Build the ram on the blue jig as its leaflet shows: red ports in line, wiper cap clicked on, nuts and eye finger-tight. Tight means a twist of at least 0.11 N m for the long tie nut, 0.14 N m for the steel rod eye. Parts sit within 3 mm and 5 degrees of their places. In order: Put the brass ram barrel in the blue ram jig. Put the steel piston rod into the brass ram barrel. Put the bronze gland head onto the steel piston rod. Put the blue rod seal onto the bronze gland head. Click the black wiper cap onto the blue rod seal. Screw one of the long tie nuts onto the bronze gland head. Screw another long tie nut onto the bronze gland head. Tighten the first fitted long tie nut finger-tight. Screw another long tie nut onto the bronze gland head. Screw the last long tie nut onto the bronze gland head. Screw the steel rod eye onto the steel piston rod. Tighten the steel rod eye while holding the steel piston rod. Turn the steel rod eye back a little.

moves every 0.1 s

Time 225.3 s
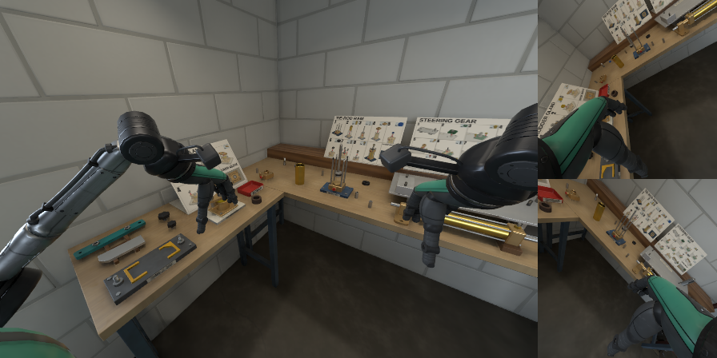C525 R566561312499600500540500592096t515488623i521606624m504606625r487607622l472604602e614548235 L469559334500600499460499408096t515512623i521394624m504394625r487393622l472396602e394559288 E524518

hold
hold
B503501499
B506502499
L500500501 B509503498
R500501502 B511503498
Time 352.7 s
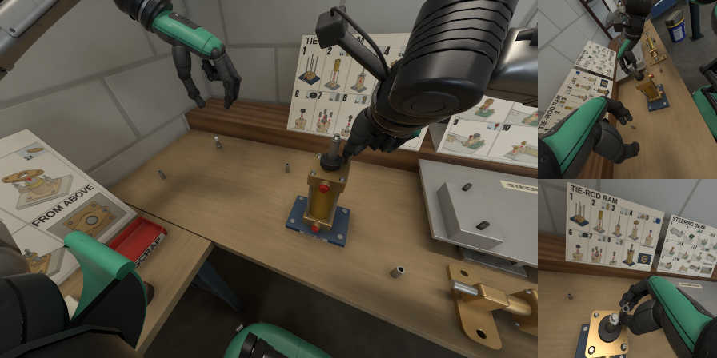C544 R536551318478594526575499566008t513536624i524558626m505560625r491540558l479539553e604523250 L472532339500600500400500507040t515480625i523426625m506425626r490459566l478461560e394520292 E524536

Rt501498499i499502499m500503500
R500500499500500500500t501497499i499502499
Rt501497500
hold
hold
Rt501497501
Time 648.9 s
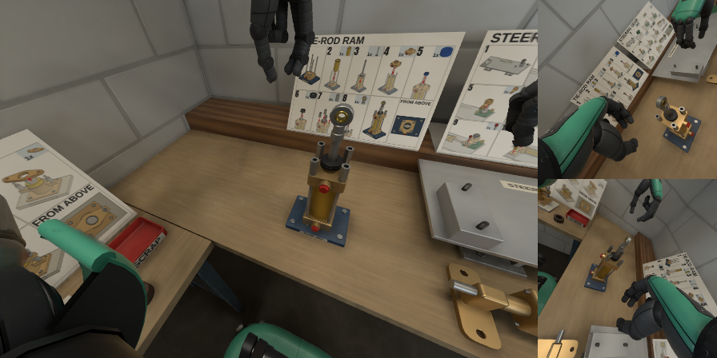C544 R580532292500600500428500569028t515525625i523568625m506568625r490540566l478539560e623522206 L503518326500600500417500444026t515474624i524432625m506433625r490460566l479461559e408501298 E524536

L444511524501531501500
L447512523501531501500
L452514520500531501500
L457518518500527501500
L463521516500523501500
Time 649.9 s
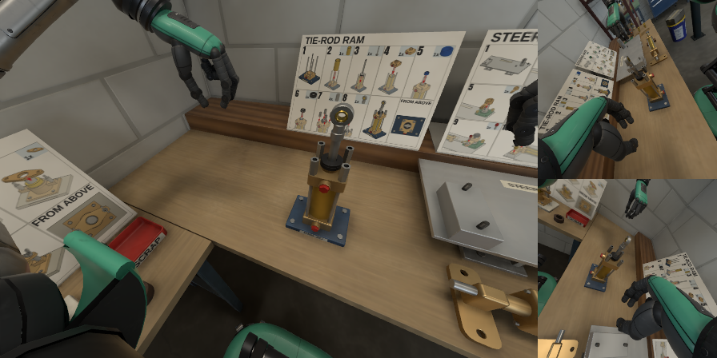C544 R580532292500600500427500569028t515525625i523568625m506568625r490540566l478539560e623522206 L472532339500600501400500506026t515474624i524432625m506433625r490460566l479461559e394520292 E524536

L500499500500500500500
R500500500
L500500500
R499499500500501500500t500502500i500498500m500499500 L502500499499499500500m500499500
R497492501500505500500t500505499i500499500m500498500r500500499 L509502497493494496500
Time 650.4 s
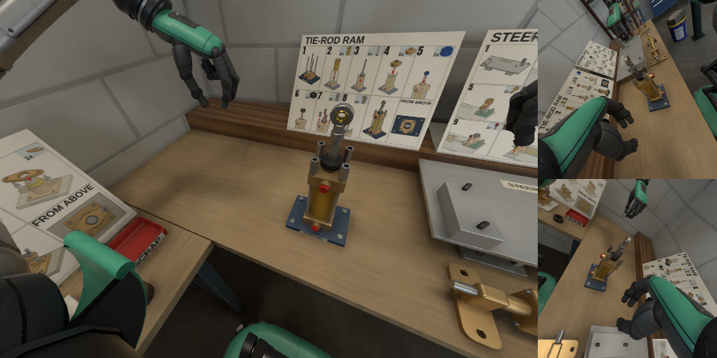C544 R580532292500600500428500570026t515526625i523567625m506567625r490540566l478539560e623522206 L473532339501600499400501505026t515474624i524432625m506433625r490460566l479461559e394520292 E524536

R492484503500509500500t500501500m500499500r500501500 L517503495487489493500
R483481507500514500500r500501500 L522505493482485490500
R473482512500518500500i500499500r500500501e495483513 L524506492481484489500
R467486514500523500500 L524507492481483489500e495505494
R463489515500528500500 L523506492481483489500
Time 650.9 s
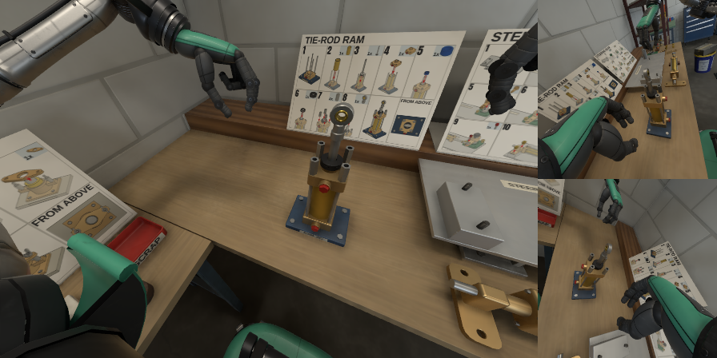C544 R569524297500600499453501588024t515527625i523566625m506566625r490540567l478539560e621515212 L485535334521594472404514476027t515474624i524432625m506432625r490460566l479461559e393522292 E524536

R459493517500530500500 L523506491481483489500
R455494519501531500500r500500499 L524508491481483489500
R452496521501531500500 L524507491481482489500
R451496521501531501500e467465540 L523507491481482489500
R454497520500531501500e461464538 L523507491481483489500
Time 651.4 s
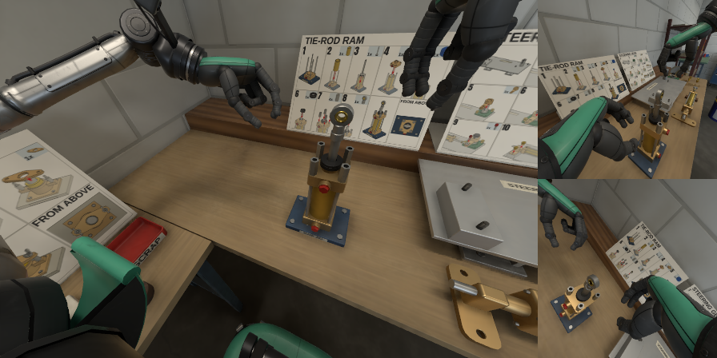C544 R546521307500600499506501600024t515527625i523566625m506566625r490540566l478539560e610501229 L499538329548574454420517443027t515474624i524432625m506432625r490460566l479461559e390526288 E524536

R458497517500530500500 L524507490481483489500
R463498515501526500500 L524508489481483489500
R467498514501520500500 L524508489481483489500
R474499511500511500500 L524509489482483489500
R480500508500504500500 L524509489482483490500
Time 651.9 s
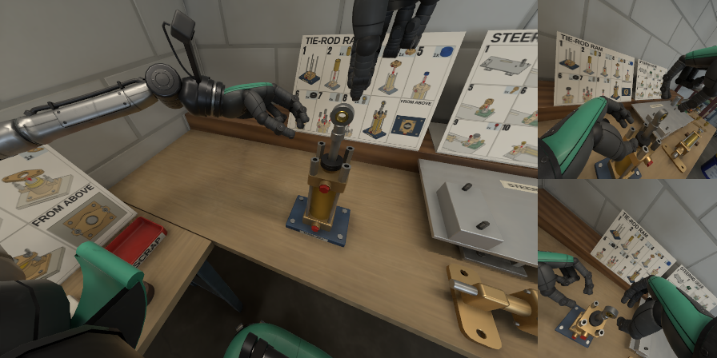C544 R529521314500600499540501592024t515527625i523566625m506566625r490540566l478539560e591489244 L512541323574547452443506418027t515474624i524432625m506432625r490460566l479461559e388529286 E524536

R489508504 L522507489487488492500
R496515502 L520506489492493495500
R501519500e505504500 L517506491
R501517500 L516506491499499499500
R500515500 L515506492
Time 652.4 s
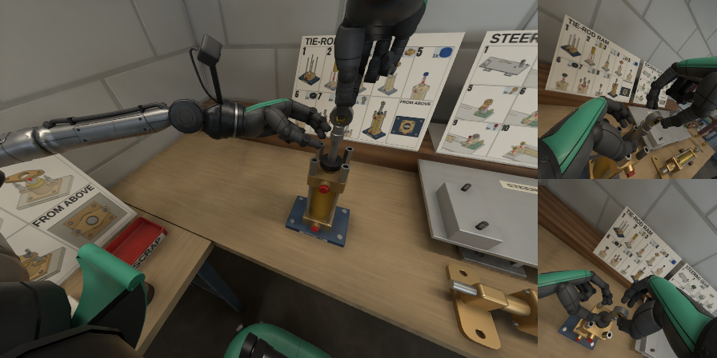C544 R527528315500600500540500592024t515527625i523566625m506566625r490540566l478539560e590491247 L522544319581537455452500413027t515474624i524432625m506432625r490460566l479461559e390529289 E524536

R499512499 L514507491
R500507499 L514506492
L513505493e508492510
L508503496e506493507
R500499500 L503501498e502496502
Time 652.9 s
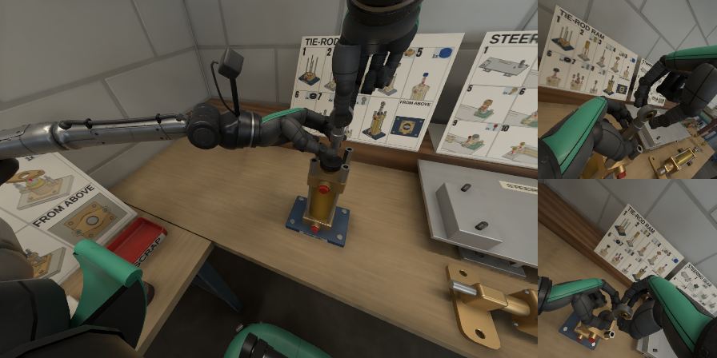C544 R527531315500600500540500592024t515527625i523566625m506566625r490540566l478539560e590492247 L527547316581537455452501412027t515474624i524432625m506432625r490460566l479461559e394526294 E524536

hold
hold
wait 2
Rt500506500i500496500m501495500 Lt500496500i500505500m500504500
R501500499 L500499500499500501500
Rt500505500i500496500m500495500 Lt500496500i500505500m500504500
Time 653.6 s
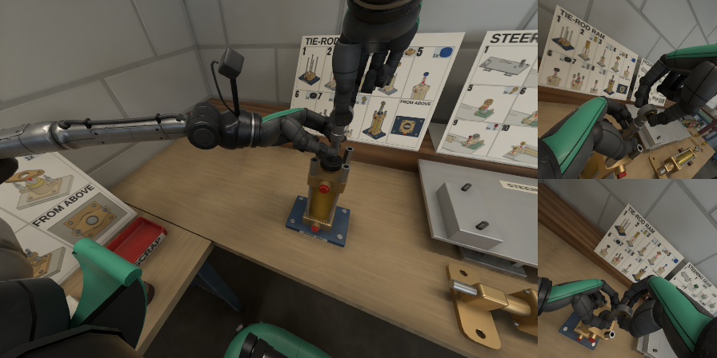C544 R527531315500600500540500592017t515531625i523563625m507563625r490540566l478539560e590492247 L527547316581537455452500412020t515471624i524436625m506435625r490460566l479461559e394526294 E524536

R500499499501500501500t500505500i500496500m500495500 Lt500496500i500505500m500504500
Rt500505500i500496500m500495500 L500500500i500505500m500504500
Rt500505500i500496500m500495500 Lt500496500i499505500m500504500
R500500500t500502499i501500500m500498499 Lt500501500i499506500m500504500
Rt502515494i499494498m499492496r500500499l501501499 Lt500494498i499504499m500502499
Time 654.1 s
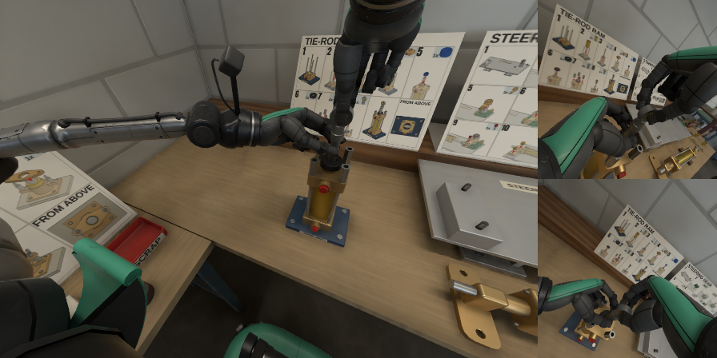C544 R527531315499600500540500592009t515535625i524560626m507559626r490540566l478539560e591492247 L527547316581537455452499412013t515468625i524442626m506440626r490460566l479461559e394526294 E524536

Rt503529486i498487494m499486492r500500497l501501497 Lt502479493i498510496m500508496r500500498l500499498
Rt505537480i497482492m498482490 Lt504466484i497516492m499514492r500500497l501500497
Rr500500497l501500497 L500502499t505463481i496518491m499517491r500500497l501500497
R500498499500501500500t504534482m496482490r500500497 L499503500i496519491m499517491r500500497l501499497
R500500499499511500500l500500498 L499503500t504465482r500500497l501499498
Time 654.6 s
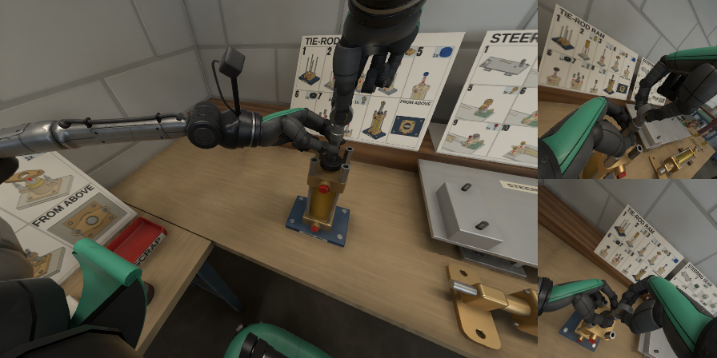C544 R527531315500600501540499592004t515538623i525558625m510557625r490540562l479539556e591492247 L527547315581537455452500412008t516465624i523443625m507441624r490460562l479461556e394526294 E524536

R500502499499522500500t505534482r500500497l500500498 Lr500500497l500500498
R500502500499533500500e472488510 Li494518492r500499497l500500498
R500502500499538500500t506529486i496487495m497483492r500501497l500501498
R500502500498540500500t508532483i496487494m497480489l500501498e461481505 Lr500499497l500499498
R500501500499538501500t510534482i496487494m498477488r500501498e458477499
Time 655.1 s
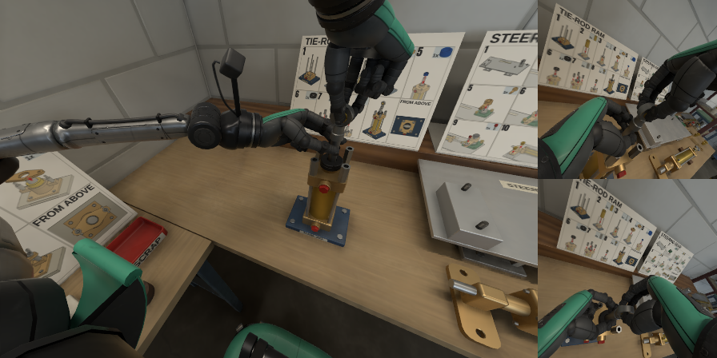C544 R527532315500600501581499558004t511539623i524555624m505561626r490541558l478540552e577486251 L527547315581537455452500413008t516464623i526443625m507440625r490459558l479460553e395526294 E524536

R501501499499536501500t512533482r500501499l500501499
R501501499499533500500m499476487r500501499l500501499e469494505 Lt504467483i494519491m498519490r500499499l500499499
R500501499498529500500
R500501499499525501500e484507512
R500501500499521501500t513534482i497489495m496475486r499501499 Lm505520489r499499500
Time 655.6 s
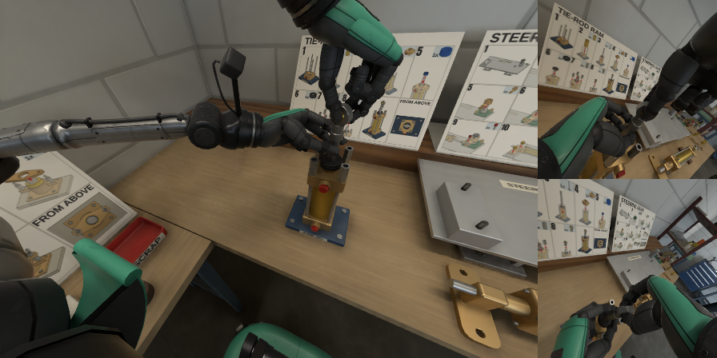C544 R527531315501600501600499508003t510539623i523553623m509562626r490542556l478542551e563483253 L528547315581537455451500413006t515463623i526444625m500440625r490458556l478458551e395526294 E524536

R500501500499518501500e487503505
R500501500499511501500t515534482i498491496
hold
Lt503468484m503521488r500499500
Rt515534481m496474485r500501500
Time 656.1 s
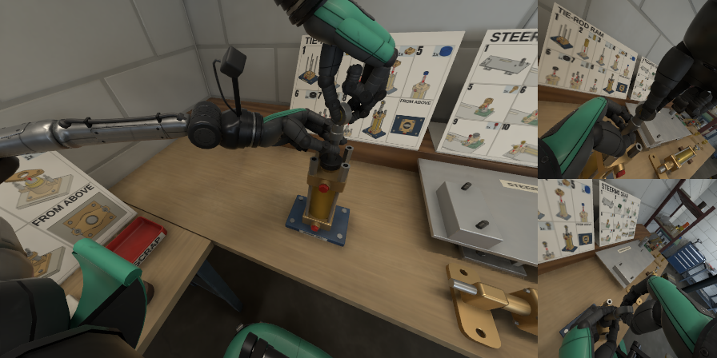C544 R527531315501600501600499492003t511539623i522553623m509561626r490543556l478542551e559483255 L528547315581538455451500413006t516463623i526445625m503440625r490458555l478458551e395526294 E524536

R500500500t512527487i500493497m496480489 Lt502476489i495514494m502517491
R500498501t504510497i500498499m499493497r500500499 L497499503t500492497i498505498m500506497r500500501
R500495501t499500500i499500500m502501501r500499500e498496497 L497497503t500501500i500499500m498500500r500501500
R500495501t499500500i499501500 Lt500502500i500499500m498499500
Rt499500499i500502500m501502500 Lt500502500i500499500m499499500
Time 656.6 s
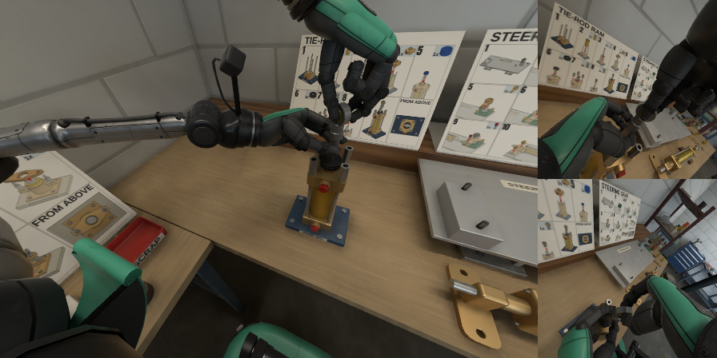C544 R527530315500600500600500491009t511535624i521555624m507563627r490542556l478542551e558482254 L527547315581538455452499412011t516466623i526442625m503438626r490458556l478458551e394526294 E524536

Rt500500499i500502500m501502499 L498498501t500501499i500499499m499498499
R500499500500498500500t501495499i500506500m501505499r500500501l500499501 L498498502t500504500i500494499m499495499r500500501l500501501
R500499500500486500500t504494500i501509501m500503499r500498503e513502499 L492496505t500508501i499490500m501493500r500501504
R499499500500472500500t505498501i502503502m498494499r500498510l501498508 L484493509i499489500m503496500r500501508l501502505
R500500499500464500500t504498501i502500501m498494499e527494487 L478490512t499504501i498495500l501501504
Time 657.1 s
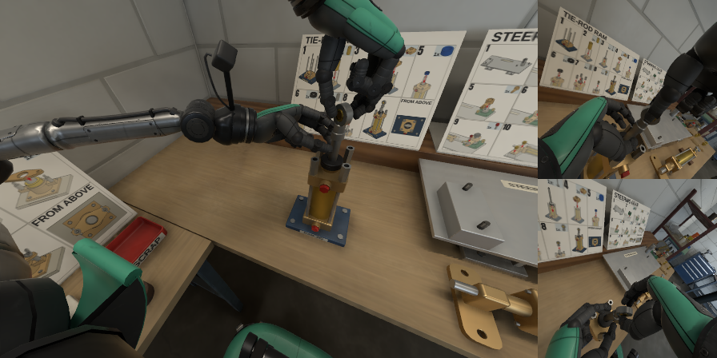C545 R528530315500600500599500510020t514529624i523564625m508565625r490540561l478540554e563482253 L524545317581537455452499412027t516474624i526431625m504431625r490460560l478460553e392527291 E524536

R500499499500465500500i501497501m499494500l501499506 L474488513502500501500i498500500m502500500r500501503l501502503
R500499499500477500500t500499500i500495500m500495500 L473488513506505504500r500500502l500500504
Ri500495500m500495500 L473489513512511507500m501500500r500500502
R499501500500498500500i500494500m500497500 L474490513516515509500r500500502
R499500500t501508498i499496498m499496498r500500499l500500499 L474490512519517510500
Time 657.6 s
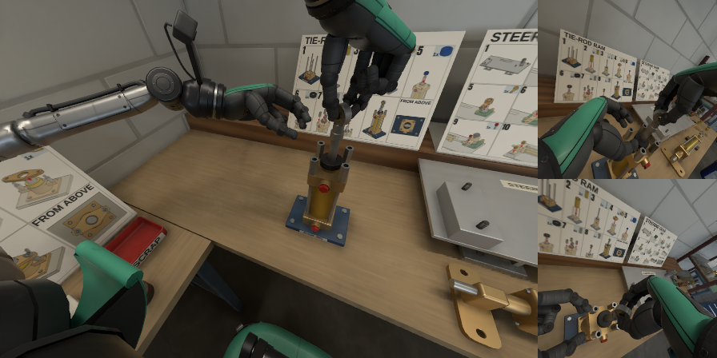C544 R528530315500600500590500543014t515529624i524559626m507557626r490540566l479539560e570481249 L512541323574547452444505418029t515475624i524431625m506432625r490460565l478461559e388529286 E524536

Rt502517495i498492496m499493496r500500497l500500497 L474490510520519511500r500500501
R499500499500499500500t502523492i498489495m499490494l501500497 L474490509521519512500
R499500499500489500500t502520493r500500497l501501497 L474491510521519512500
R499499499500477500500i498489496m499490495r500500497l501501497 L475491510521519512500
R500498499501465500500r500500497e531503487 L475492509520519512500e507488508
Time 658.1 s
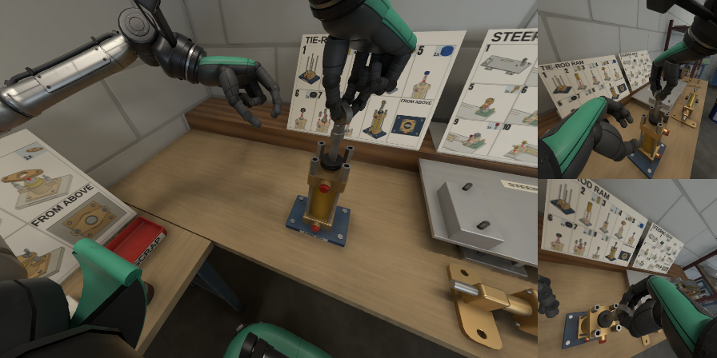C544 R528530315500600500583500556007t516534623i524558625m506555624r490540562l479540555e574481247 L496537329544579456416517448028t515475624i524431625m506432625r490460566l478461559e390526289 E524536

R500498499501458500500t501519493m500491496r500500497l500500498 L475492508520518512500
R499498498500460500500t500519493i498488496r500501497l500500498 L475492509521518511500
R500498498500468500500e528511490 L475493509521518511500
R500499499500481501500r500501498l500501498 L474493509520518512500
R499499499500492501500 L474492508520518512500
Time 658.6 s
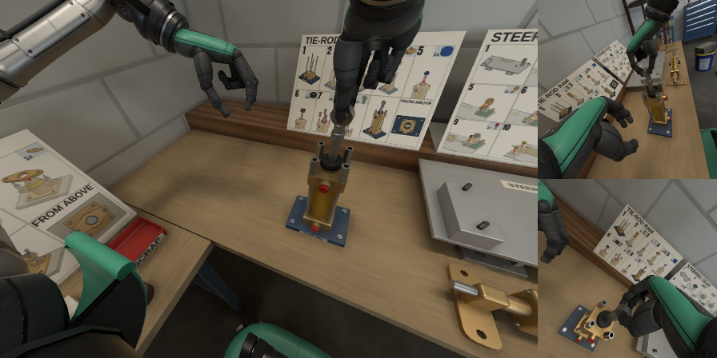C544 R528530315500600500539500592007t517534623i524558625m507555624r490541558l479540552e589485242 L482534335515596479402512483028t515475624i524431625m506432625r490460566l478461559e393522291 E524536

L475493506519518511500
Rr500501499l500501499 L478494505517516510500
R500498499 L486496503511509507500
L495498501
Rt499519493r499501499
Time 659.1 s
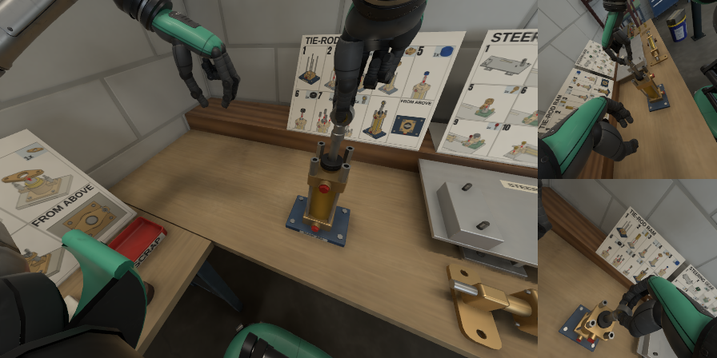C544 R527530315500600500537500593007t516534623i524558625m507555624r490542557l478542551e589486242 L472532339500600500400500506028t515475624i524431625m506432625r490460566l478461559e394520292 E524536

hold
hold
hold
L500499499500501500500
hold
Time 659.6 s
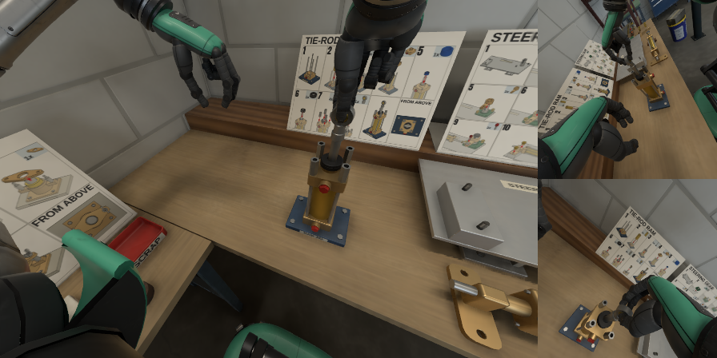C544 R527530315500600500537500593007t515534623i524557625m507555624r489542556l478542551e589486242 L472532339500600500400500506028t515475624i524431625m506432625r490460566l478461559e394520292 E524536

hold
hold
R500499498500497500500
R500498498500494500500
R500498499500493500500
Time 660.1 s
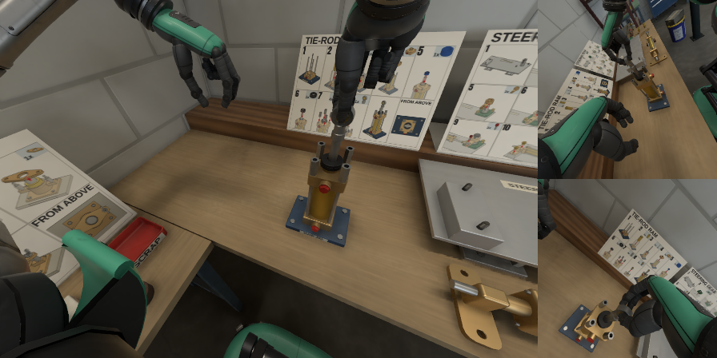C544 R527530315500600500532500595007t515534623i524557625m507555624r489542556l478542551e590486242 L472532339500600500400500506028t515475624i524431625m506432625r490460566l478461559e394520292 E524536

R500499499500493500500
R500499498500495500500
hold
L500500499
hold
R500498499499501500500
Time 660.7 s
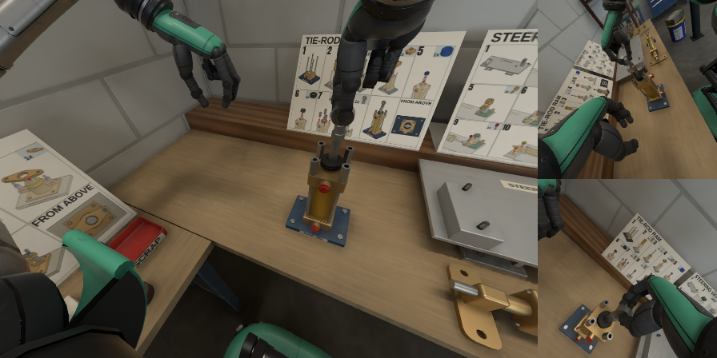C544 R527530315500600501527499596007t515534623i524557625m507555624r489542556l478542551e592487241 L472532339500600500400500506028t515475624i524431625m506432625r490460566l478461559e394520292 E524536

R500498499499508500500
R500498499500514500500t501515495i498492497m499494498
R500498499500512500500t501505498i499497499m500498499 L500499499
Rt501499500i500501500m500500499
Rt501499500i500502500m500500499
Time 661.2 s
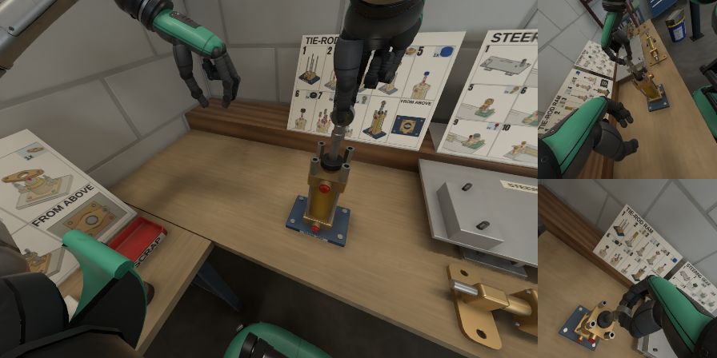C544 R527530315500600500541500591011t515532624i524558625m507557625r489542556l478542551e588486243 L473532339500600500400500506028t515475624i524431625m506432625r490460566l478461559e394520292 E524536

Rt500499500i500502500m500501499
Rt500498500i500502500m500501500
R500500499t500495500i500507500m500507500r500499501l500499501
R500500499t500493500i500507500m500510500r501497503
Rt500496500m499507500r500499506l501498505
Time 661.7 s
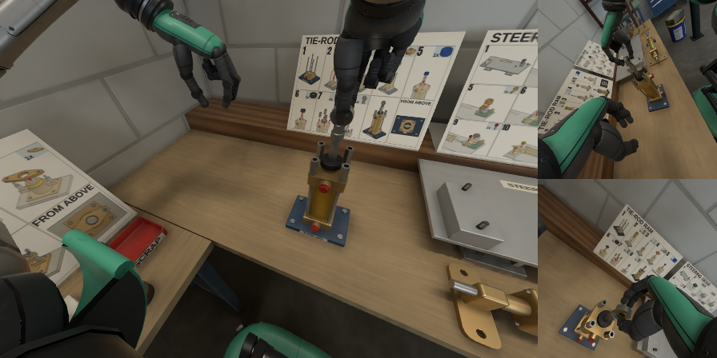C544 R527530315500600500541500591025t515526624i524566625m507566625r490540558l478541552e588486243 L473532339500600500400500506028t515475624i524431625m506432625r490460566l478461559e394520292 E524536

Rt500499501r500499505l501499504
Ri500501500
Rr500500502l500500502
R500499500r500500502
Rr500500502l500500502
R500498500r500500502
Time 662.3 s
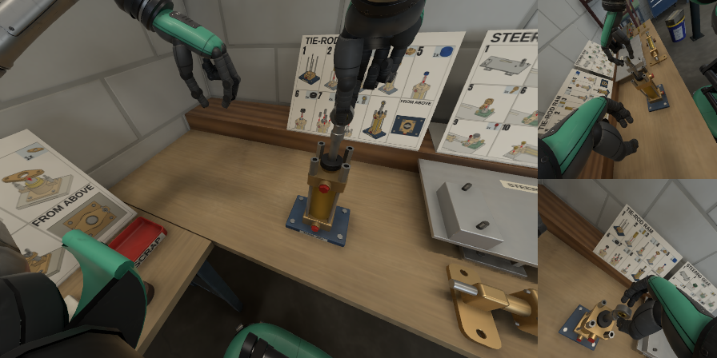C544 R527530315500600500541500591026t515526625i524567625m506567625r490540564l478540557e588486243 L473532339500600500400500506028t515475624i524431625m506432625r490460566l478461559e394520292 E524536

R500496499r500500502l500500502
R500492499
R500487500l501500501
R500482500e496493496
R500480500500499500500e497493495
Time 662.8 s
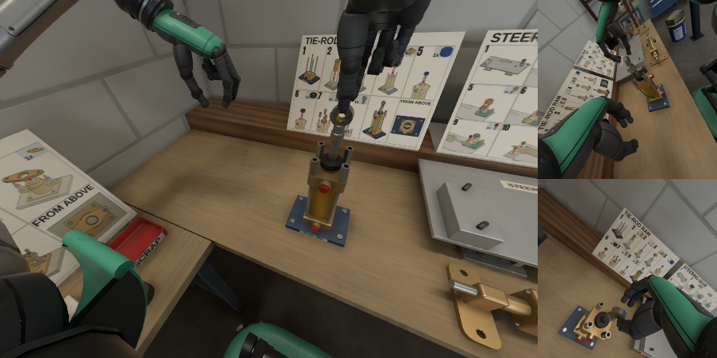C544 R527524315500600500541500591026t515526625i524567625m506567625r490540566l479540559e588484242 L473532339500600500400500506028t515475624i524431625m506432625r490460566l478461559e394520292 E524536

R502479498500496500500e500495494
R511481494500492500500
R522482491500487500500
R532488487500480500500
R537495484500474500500
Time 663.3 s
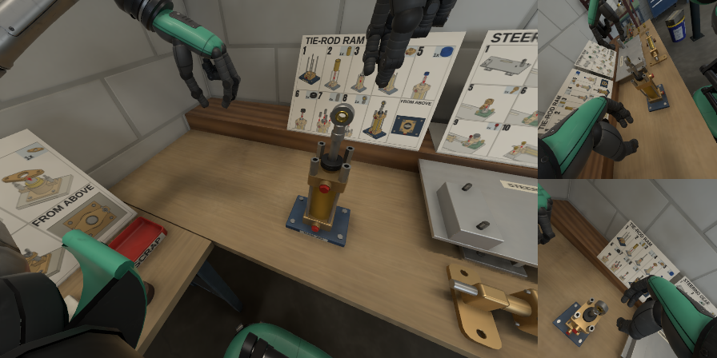C544 R537516311500600500518500598026t515526625i524567625m506567625r490540566l479540559e596486235 L473532339500600500400500506028t515475624i524431625m506432625r490460566l478461559e394520292 E524536

R544502481500471500500
R549506478500469500500e544536462
R554509476500469500500
R555511476500469500500
R551513478499469499500
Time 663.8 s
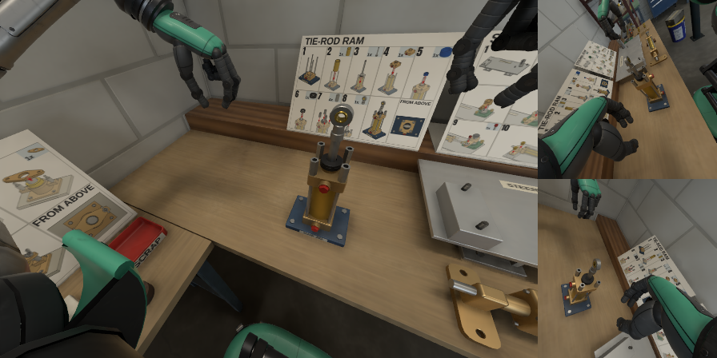C544 R562520299499600501465499594026t515526625i524567625m506567625r490540566l479540559e617505217 L473532339500600500400500506028t515475624i524431625m506432625r490460566l478461559e394520292 E524536

R546515480499469499500
R540518483499472499500
R535521485499477500500
R525522489499483500500e504512485
R514521493500488500500e502507490
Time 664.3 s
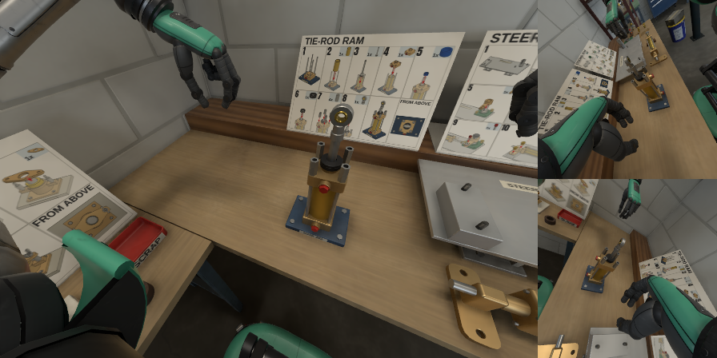C544 R579530292499600500431500572026t515526625i524567625m506567625r490540566l479540559e622518206 L473532339500600500400500506028t515475624i524431625m506432625r490460566l478461559e394520292 E524536

R505513497500493499500e501504496
hold
hold
hold
hold
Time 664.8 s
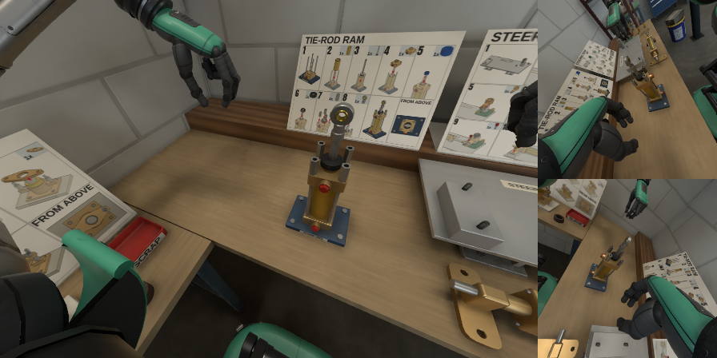C544 R580532291500600500428500569026t515526625i524567625m506567625r490540566l479540559e622518204 L473532339500600500400500506028t515475624i524431625m506432625r490460566l478461559e394520292 E524536

hold
hold
hold
hold
hold
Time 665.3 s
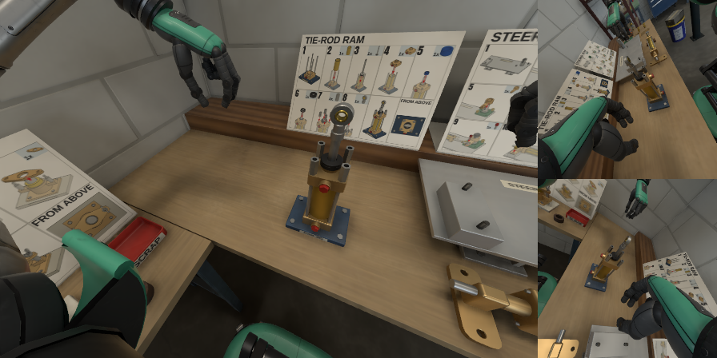C544 R580532291500600500428500569026t515526625i524567625m506567625r490540566l479540559e622518204 L473532338500600500400500506028t515475624i524431625m506432625r490460566l478461559e394520292 E524536

done
